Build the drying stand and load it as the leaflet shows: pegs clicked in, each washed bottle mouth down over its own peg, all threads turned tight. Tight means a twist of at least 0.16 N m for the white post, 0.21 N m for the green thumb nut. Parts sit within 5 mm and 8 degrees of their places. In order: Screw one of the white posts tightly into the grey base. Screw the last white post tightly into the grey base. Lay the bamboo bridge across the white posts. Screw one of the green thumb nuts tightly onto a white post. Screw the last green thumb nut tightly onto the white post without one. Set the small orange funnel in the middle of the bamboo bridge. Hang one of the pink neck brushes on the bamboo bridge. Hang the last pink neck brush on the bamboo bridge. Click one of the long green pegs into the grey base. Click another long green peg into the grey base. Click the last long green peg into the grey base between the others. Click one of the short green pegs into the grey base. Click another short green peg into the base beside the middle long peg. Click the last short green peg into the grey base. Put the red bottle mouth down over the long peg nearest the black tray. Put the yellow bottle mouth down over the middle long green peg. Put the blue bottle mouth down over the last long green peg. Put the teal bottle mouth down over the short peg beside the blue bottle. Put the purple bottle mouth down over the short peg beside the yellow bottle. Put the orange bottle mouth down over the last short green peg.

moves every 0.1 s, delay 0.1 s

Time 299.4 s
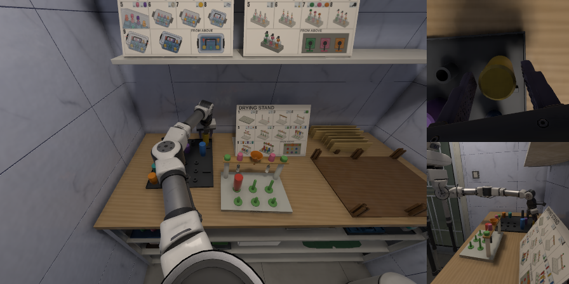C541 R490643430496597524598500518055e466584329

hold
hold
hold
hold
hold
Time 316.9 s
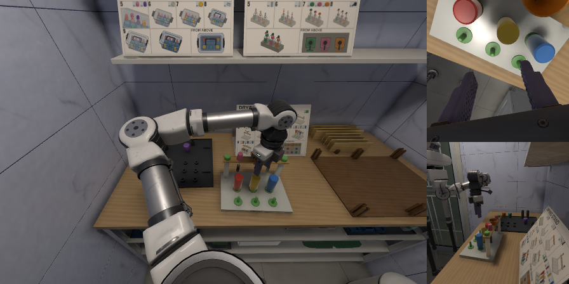C541 R540610336500600499579501562052e449561317

R448509510
R449511513
R449512515
R449513516
R450514517500499500500
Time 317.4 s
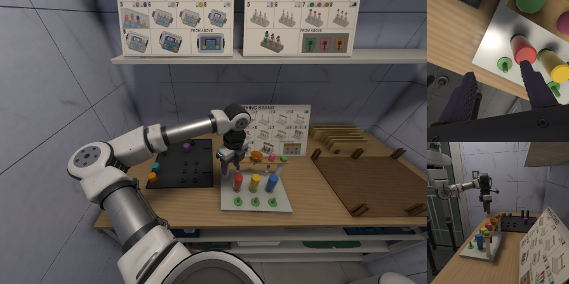C541 R512616342500600499578501562052e430569301

R451514517
R451514518
R451514517
R451513517
R450513518500499501500
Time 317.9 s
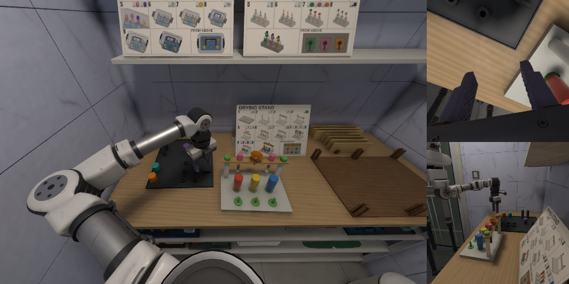C541 R485623352500600499578500563052e421575288

R450514518
R451514517
R451513517
R451513518
R451514517e498510496
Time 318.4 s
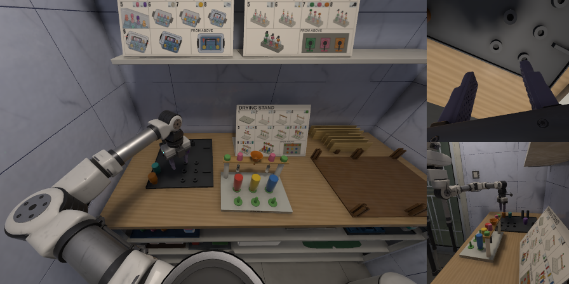C541 R458631362500600499577501563052e417579281

R451513517501499501500
R452513517
R458511515
R465510512
R474507510
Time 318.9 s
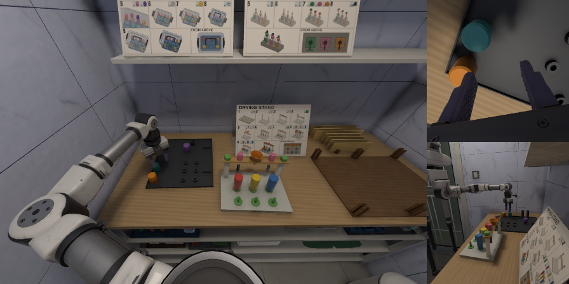C541 R433637370500600499577500564052e418582282

R483504507
R492502503
R498500501
hold
hold
R500508501
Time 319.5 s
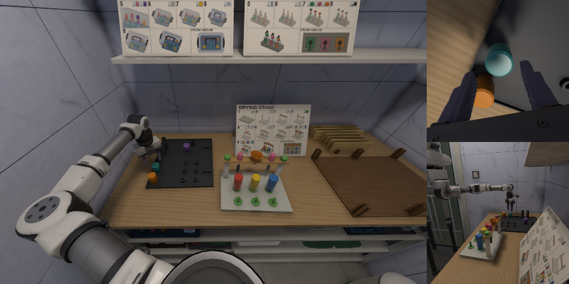C541 R427639373500600499577500564052e418583283

R500516502499500500500
R501522502
R501524501
R500519500
R500513500
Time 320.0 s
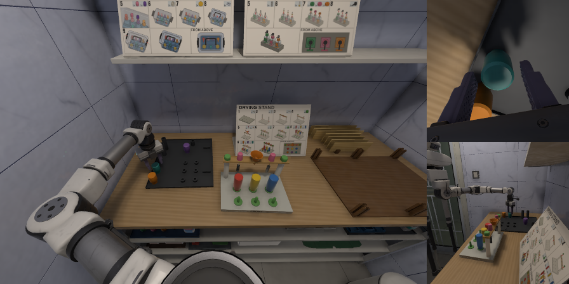C541 R427649373500600498577501564052e419587284

R500507500
hold
hold
R500499500500500500476
hold
R500500500
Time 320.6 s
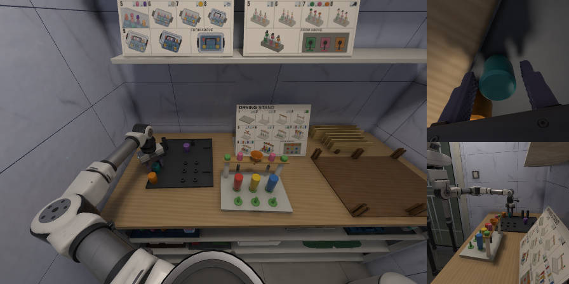C541 R427651373500600499577501564052e419588284

hold
hold
hold
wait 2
R501490499
R505480497
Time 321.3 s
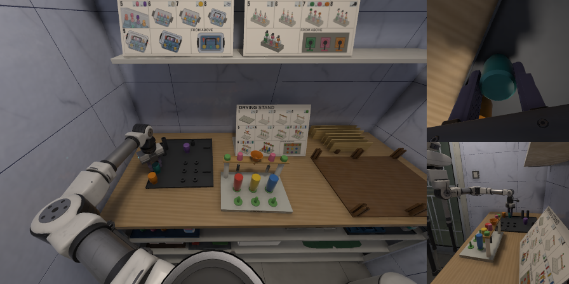C541 R427650373500600499577501564036e419587284

R520478490500503500500
R535483482500507500500e494495486
R543486477500508499500e494497486
R545488476500508499500e496499490
R546488475499509499500
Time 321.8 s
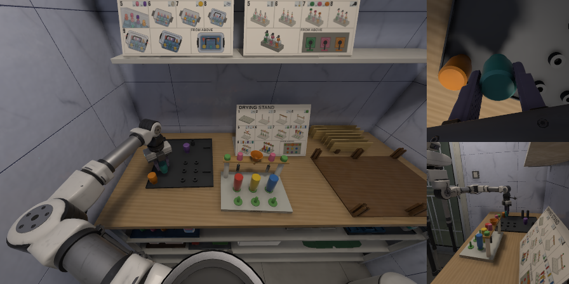C541 R445640364499600500583501555036e416584278

R546489475499509499500
R546489476500508500500
R546488476500508500500
R547489476499509499500
R547490477499509499500
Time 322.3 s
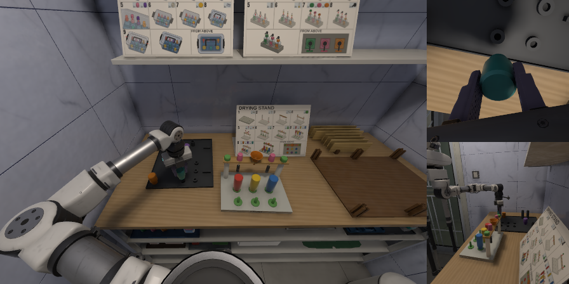C541 R469635350499600499591501541036e416582278

R548491479500509500500
R549492480500509500500
R550494481499509499500
R550495482499509499500e513500527
R550496484500510499500
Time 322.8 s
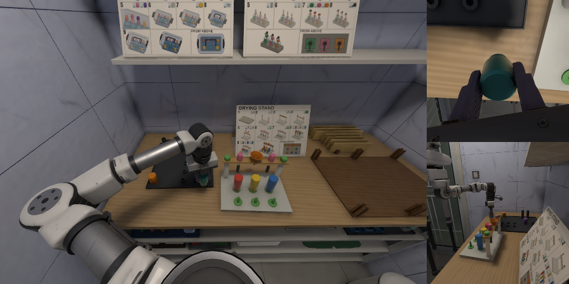C541 R496631339499600499597501525036e421580289

R551497486500510500500
R552499487500510500500
R552500488500510499500
R551502490500509499500
R552503492500509500500
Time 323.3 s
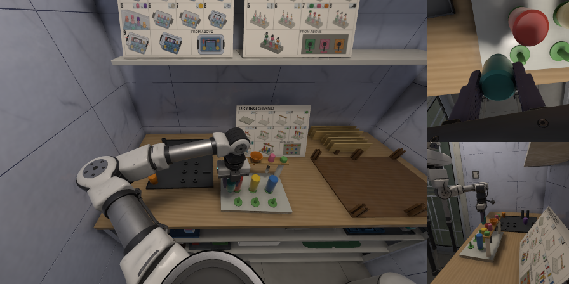C541 R524631332499600500600501507036e437578309

R552504493500510500500
R552504494500510499500
R552504494500510499500e548505530
R550504494500510500500
R544504495500509500500
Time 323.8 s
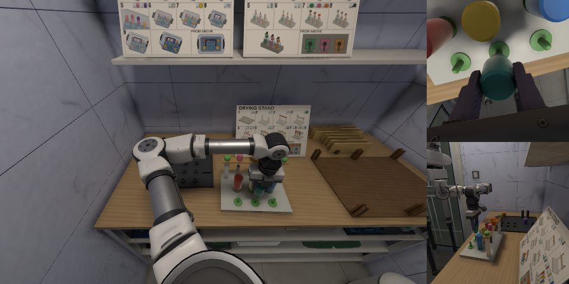C541 R552632328499600499599501488036e462578327

R537503496500507499500
R527503497500505499500
R518502498500503499500
R509501499
R503500499500501500500
